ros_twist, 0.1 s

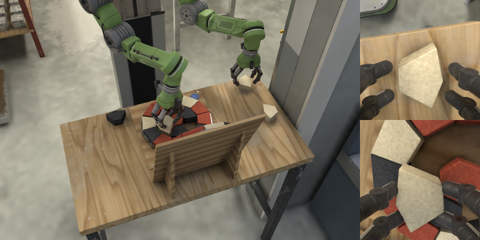R 522 -43 85, 8 -17 -98, -34 92 -18, 43, tips 18 -29 146, 18 30 146, -18 25 145, -18 -26 145. L 384 356 45, 0 0 -100, 17 99 0, 60, tips 18 38 147, 18 -38 147, -18 -38 146, -18 38 147. Base. Camera 1379 -287 1161, -60 21 -77, 33 94 0

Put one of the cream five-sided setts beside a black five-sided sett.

right_twist: {linear: {x: 0.005, y: -0.005, z: -0.012}, angular: {x: 0.00, y: 0.00, z: 0.00}}
right_gripper: {position: 0.029}
right_thumb: {thumb_x: 0.000, thumb_y: 0.000, thumb_z: 0.000}
right_index: {index_x: 0.000, index_y: 0.000, index_z: 0.000}
right_middle: {middle_x: 0.000, middle_y: 0.000, middle_z: 0.000}
right_ring: {ring_x: 0.000, ring_y: 0.000, ring_z: 0.000}
left_twist: {linear: {x: 0.006, y: 0.007, z: -0.027}, angular: {x: 0.00, y: 0.00, z: 0.00}}
left_gripper: {position: 0.060}
left_thumb: {thumb_x: 0.000, thumb_y: 0.000, thumb_z: 0.000}
left_index: {index_x: 0.000, index_y: 0.000, index_z: 0.000}
left_middle: {middle_x: 0.000, middle_y: 0.000, middle_z: 0.000}
left_ring: {ring_x: 0.000, ring_y: 0.000, ring_z: 0.000}
cmd_vel: {linear: {x: 0.000, y: 0.000}, angular: {z: 0.00}}
